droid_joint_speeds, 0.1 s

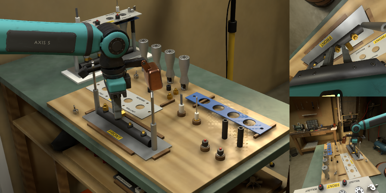R joints 1 -2 106 0 76 11, 630 -14 922, 0 0 -100, 22 98 0, 25. Camera 218 -1101 1608, 37 79 -48, 89 -44 -5

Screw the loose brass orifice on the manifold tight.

[-0.01, 0.00, 0.00, -0.02, 0.00, -2.08, 0.72]
